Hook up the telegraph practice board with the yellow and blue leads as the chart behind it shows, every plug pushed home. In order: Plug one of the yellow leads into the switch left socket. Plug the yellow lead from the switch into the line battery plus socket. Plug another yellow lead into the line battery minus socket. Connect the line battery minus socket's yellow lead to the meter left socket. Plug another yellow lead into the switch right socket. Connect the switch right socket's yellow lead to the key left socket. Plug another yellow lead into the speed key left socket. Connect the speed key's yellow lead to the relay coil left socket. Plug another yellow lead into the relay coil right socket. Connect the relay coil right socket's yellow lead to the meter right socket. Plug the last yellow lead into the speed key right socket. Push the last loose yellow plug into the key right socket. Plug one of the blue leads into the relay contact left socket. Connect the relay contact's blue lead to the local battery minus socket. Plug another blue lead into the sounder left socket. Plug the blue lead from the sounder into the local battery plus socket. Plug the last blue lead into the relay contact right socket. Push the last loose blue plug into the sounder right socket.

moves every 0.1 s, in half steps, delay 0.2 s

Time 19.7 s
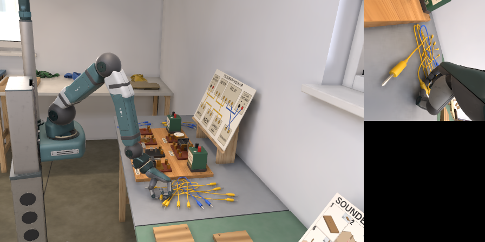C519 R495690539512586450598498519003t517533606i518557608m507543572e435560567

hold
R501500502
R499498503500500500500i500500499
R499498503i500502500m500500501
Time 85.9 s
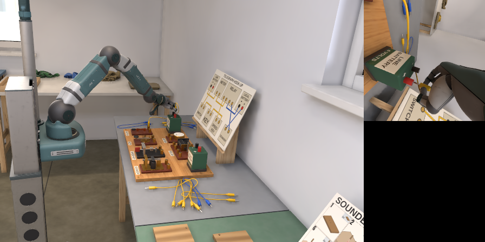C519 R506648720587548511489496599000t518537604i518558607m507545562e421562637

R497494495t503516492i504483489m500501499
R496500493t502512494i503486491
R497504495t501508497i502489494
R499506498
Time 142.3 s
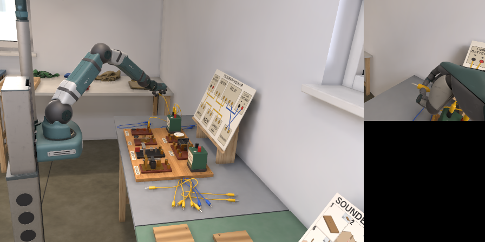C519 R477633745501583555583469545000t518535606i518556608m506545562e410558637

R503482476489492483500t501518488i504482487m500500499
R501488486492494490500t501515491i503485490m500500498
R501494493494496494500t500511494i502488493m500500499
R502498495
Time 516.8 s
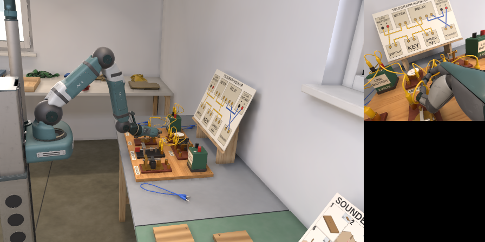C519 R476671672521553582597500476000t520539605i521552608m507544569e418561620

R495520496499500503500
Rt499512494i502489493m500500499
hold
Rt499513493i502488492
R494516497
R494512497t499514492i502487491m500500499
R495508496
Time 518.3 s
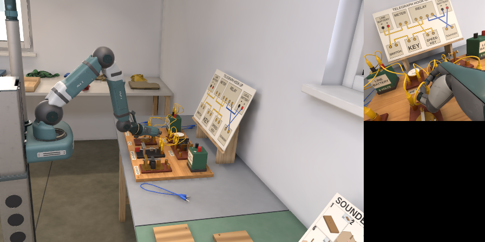C519 R477671672521553582597500476000t520540606i520548607m507544566e417561620

Rt501521486i504483485
Rt501522485
R501500497i505482484m500501499
Rt502523484i505482483
Rt502523483i505481482
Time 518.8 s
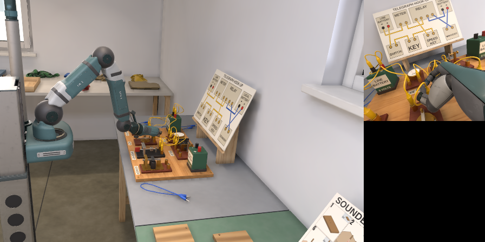C519 R477670673521553582597500476000t520540607i520548608m507544565e417561620

R499500498
Ri505482483
Rt500514490i502491490m500500502
Rt499500498i500506498m500499507
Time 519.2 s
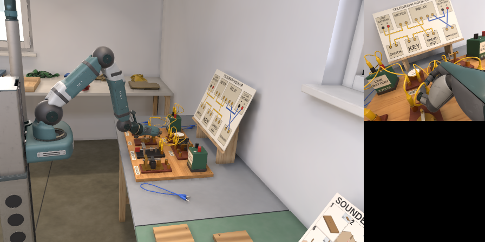C519 R477670673521553582597500476000t520540607i520548608m507545564e417561620

Rt498492500i498515500m499499509
Rt498489501m499499508
Rt497491500m500499503
Rm500500501
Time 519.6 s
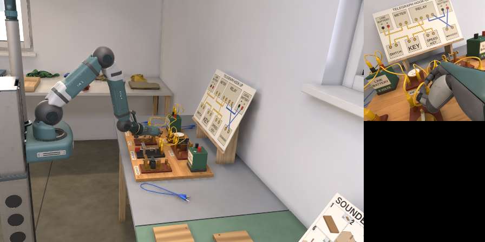C519 R478670672521553582597500476000t519536607i519554606m506544570e417561620

Rt500499499
Rt501502499
Rt501502500
R497498499
R496494493
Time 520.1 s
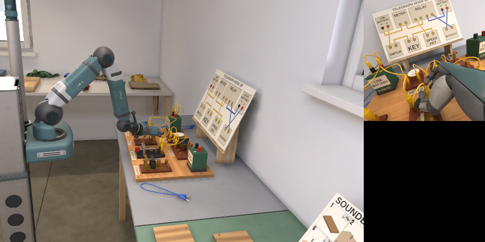C519 R477670672521553582597500476010t517529606i518563608m506543574e417561620

R494492489500502500500
R495494491
hold
hold
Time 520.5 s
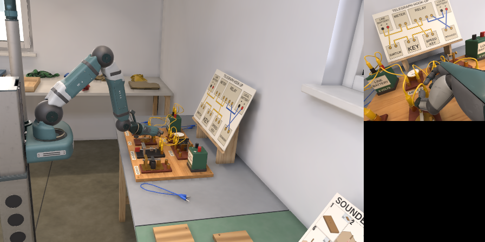C519 R476669671521553582597500475009t518530607i518563608m506543574e416560619

Rt500502500i500498500
Rt500505500i501495500
hold
Ri501495500
Rt500502500i500495500
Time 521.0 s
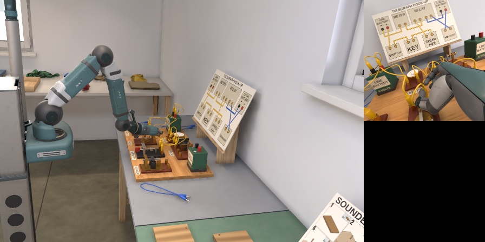C519 R476669671521553582597500475006t518532607i518561608m506543574e416559619

Rt500502500i500495500
Rt500497500i500495500
Rt500499499i500498499
Rt501510494i502490493m500500498
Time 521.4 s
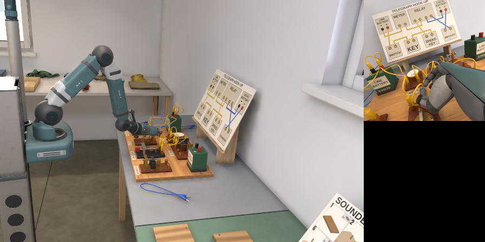C519 R476669671521553582597500475000t518536607i519555608m506543574e416559619

Rt502520488i504483487m500500497
R500500500t503524485i504479483m500500497
Rm500500497
Rt504524484i505478482m500500497
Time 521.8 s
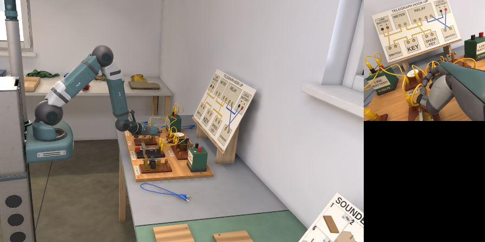C519 R476669671521553582597500475000t518536605i521553608m506544572e416559619

Ri505477481m500500497
Rm500500497
hold
R500506500t505525483m500500497
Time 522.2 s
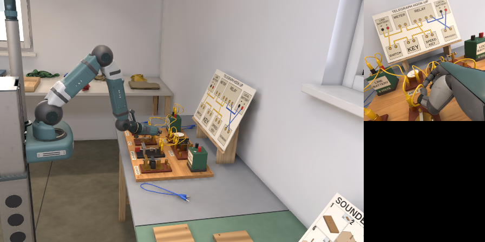C519 R476669671521553582597500475000t517537606i519554609m506544568e416559619

R500510500500500500500
R500514500
R500518500m500501498
R500520500
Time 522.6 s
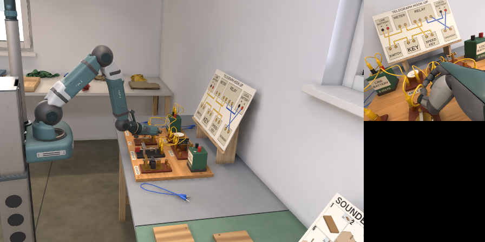C519 R476669671521553582597500475000t517537606i519553609m506544565e416559619

R496520497
R496520497
hold
hold
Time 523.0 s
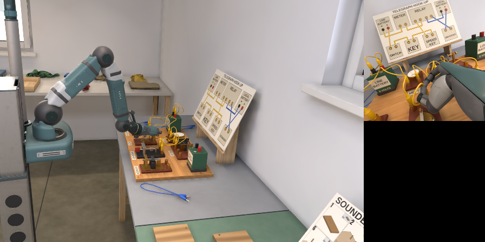C519 R476669671521552582597499475000t519539605i519552607m506545563e417560620

R497510495
R497502495
R496502497
hold
hold
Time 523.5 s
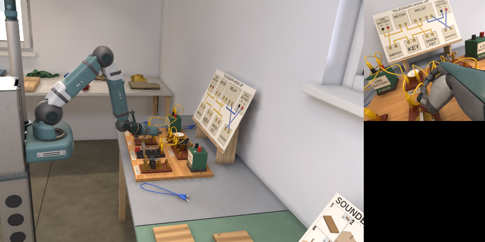C519 R476669671521553582597500475000t518539605i519552607m506545563e416560619

hold
R500500500500500500500
hold
hold
Rt501518488i504481485
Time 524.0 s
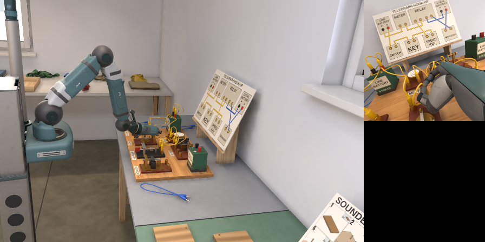C519 R476669671521553582597499475000t519540605i519552607m506545563e416559619

hold
Rt502519488
Rt502518488
Rt500510494i502490492m500500502
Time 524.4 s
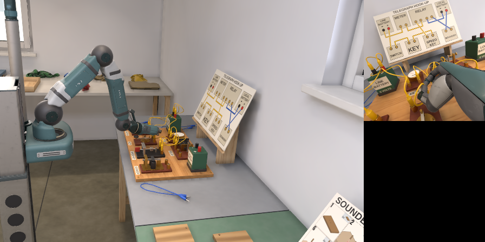C519 R476668671521553582597499476000t519542603i520549606m506545563e416559619

Rt499497501i499504499m500499507
Rt498490504i498513501m500499506
Rt499489504i498514501m500500508
Rt499490503i498512501m500500505
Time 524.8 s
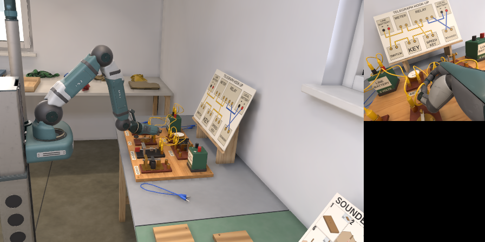C519 R476668672521553582597499476000t519540604i519551606m506544567e416559619

Rt500496500i500504500m500499503
Rt500500499i500499500m500500502
hold
hold
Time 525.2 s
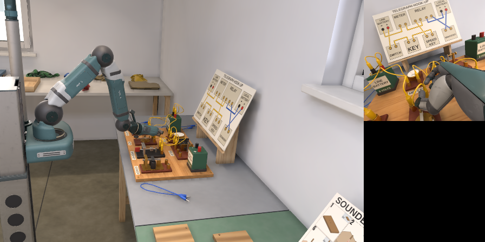C519 R476669671521553582597500475009t518530607i518564607m506543573e416560619

R500500500504502500500t500501500
R499502498516504496500
R498502496527508492500
R501502497534508491500
R502500499529506491500
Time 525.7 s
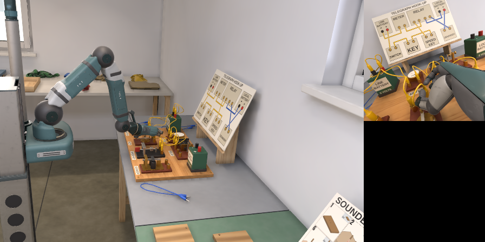C519 R476669671523548585597500474007t518531606i518563608m506543574e418561620

R500500500518502495500
hold
hold
hold
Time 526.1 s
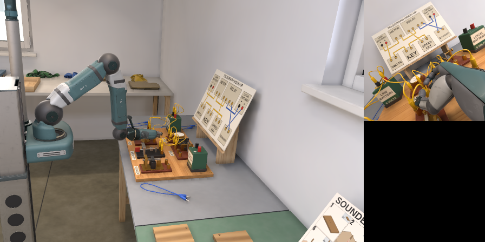C519 R477668671529530591595500470007t518532606i518563608m506543574e423569624

Rt500504500i501495500
hold
Ri501495500
Rt500502500i500495500
R500500500500500500500t500502500i500495500
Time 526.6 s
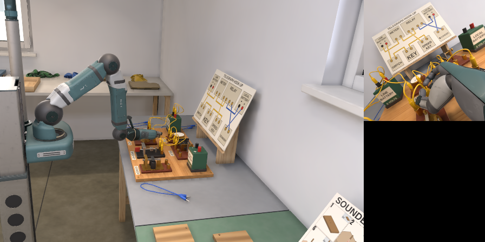C519 R477668671529529591595500470002t518534606i519559608m506543574e423569624

Rt500502500i500495500
Rt500499499i500499499
Rt501510494i502489493m500500498
Rt502519487i504482486m500500497
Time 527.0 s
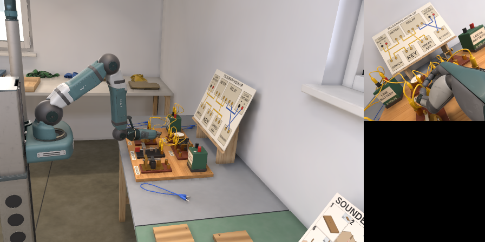C519 R477668671529529591595500470000t518536607i519554608m506543574e423569624

Rt503523485i504479484m500500497
Rt503519488i503482487m500500497
Rt502515492i503486491m500500497
Rt502513493i503487492m500500497
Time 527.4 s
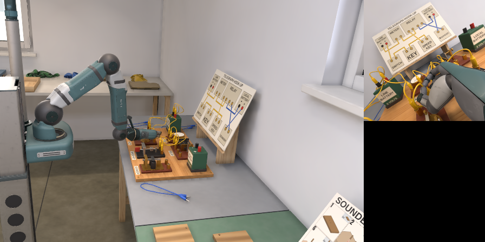C519 R477668671529529591595500470000t518538605i520552607m506544572e423569624

Rt501511494i502489493m500500497
Rt501508496i502491495m500500497
Rt501505498i501494497m500500499
R500508500t501503499i501496498m500500501
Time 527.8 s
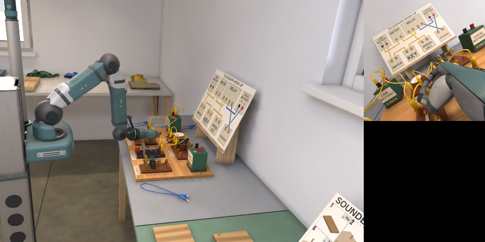C519 R477668671529529591595500470000t518538606i519552608m506544568e423569624

R500512500m500500503
R500516500t501505498i501495497
R500518500
R498518501t499506497i501493496
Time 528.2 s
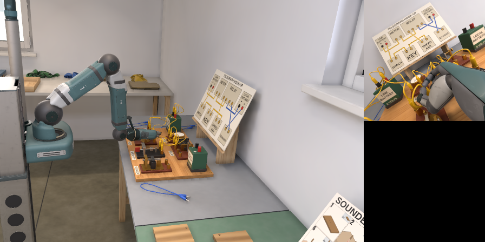C519 R477668671529529591595500470000t518537606i520553608m506544568e423569624

R498522501
Rt499507497i501492496
hold
Rt499508496i501490494
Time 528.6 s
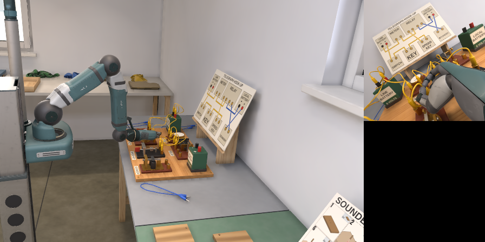C519 R477669671529528591595499470000t519537606i520553608m506544569e424571625

hold
Rt498509496i502489493m500500499
R496518497
R496520497t499510495i503488492
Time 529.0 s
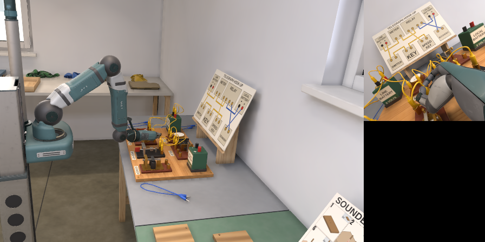C519 R477670672529529591595499470000t520537605i519554609m507544569e424571625

R496522497
R496524497t499511495i503487492
hold
Rt498513494i503486491m500500499
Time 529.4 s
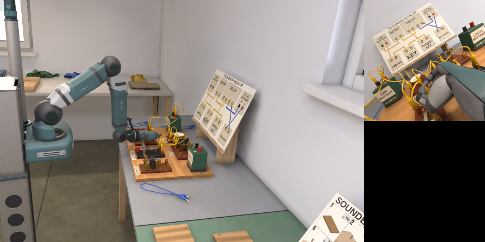C519 R477670672529528591595499470000t521538605i519553609m507544568e424571625

hold
hold
R496524497t499514493i503485490m500500499
R496526497
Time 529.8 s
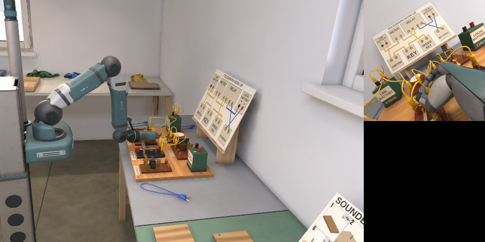C519 R477670672529528591595499470000t521538605i519553609m507544568e424572625

R496530497t498515492i503484489
hold
R495530498t498516491i503483488m500500499
hold
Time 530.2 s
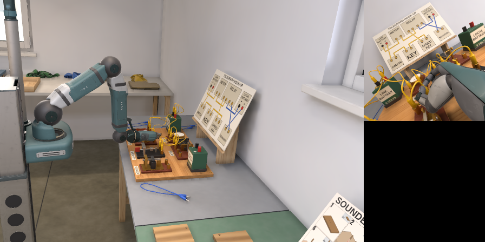C519 R477671671529528591595498470000t522538605i519553609m507544567e425572625

Rt498517491i503482487
hold
R497530499t498518490i503481486m500501499
R496532500
R496534502t499519489i504480485
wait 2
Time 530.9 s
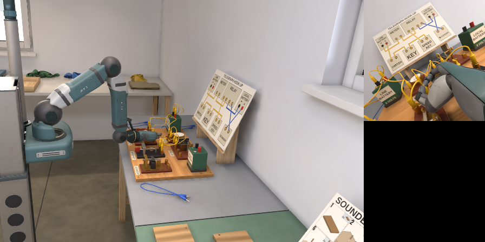C519 R477671672529528591595498470000t522538605i520554609m507545565e425572625

R496536500498500505500t499520488i504479484m500500499
R496540500
hold
Rt499521487i505478483m500500499
hold
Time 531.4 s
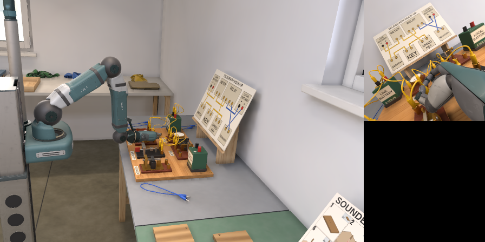C519 R477671672529528591595498470000t522538605i520554608m507545564e425573625

hold
R496530500t499522486i505477482
R496520500
R496510500
R496502500
R496502500
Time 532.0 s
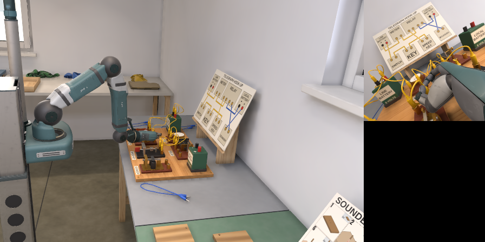C519 R477671672529529591595498470000t522539604i519553608m507545564e424572625

R497504499
hold
hold
R500500500500500500500
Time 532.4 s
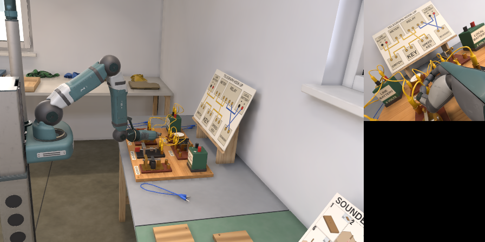C519 R477670672529529591595500470000t520539605i519553609m507545564e424570625

hold
hold
hold
R500500500
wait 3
Rm500500499
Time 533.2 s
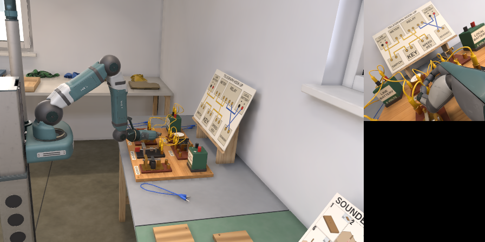C519 R477670672529529591595499470000t519540605i519553609m507545564e424570625

Rt501513492i504485488m500500502
Rt499500499i500501496m500499507
Rt498490502i499511499m500497507
Rt498488502i499512499m499499507
Rt498489503i498510501m499501505
R500500500t499496501i499504500
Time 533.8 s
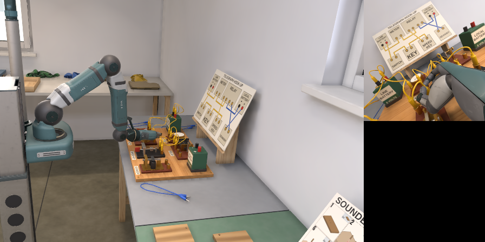C519 R477670672529529591595500470000t519537605i519557607m507543569e424570625

hold
Rt500501499i500499500
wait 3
R498500496
R494498485498502501500
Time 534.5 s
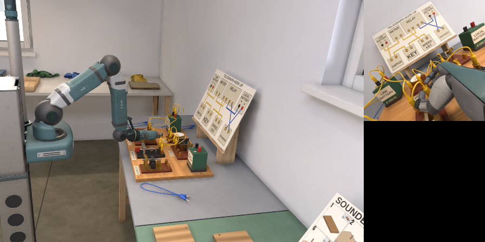C519 R477670672529529591595500470012t517528606i517566608m506544574e424570625

R489496472496504502500
R486490462490504503500
R487484459485504506500
R491486466485502506500
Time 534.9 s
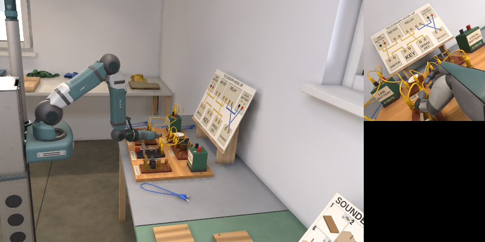C519 R475669668530532590595500469012t517528606i517566608m506544574e423569623

R495490478489502504500
R498496488
R499498494496500502500
R498498496
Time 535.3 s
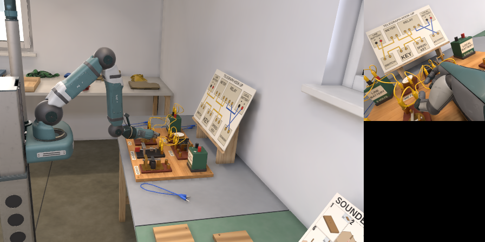C519 R473667661530541586594500467012t517528606i517566608m506544574e419561618

hold
hold
R501502502t500501500i500499500
R505508509494498501500t500502499i500497499
R507514517490496503500t501508497i502492496m500500498
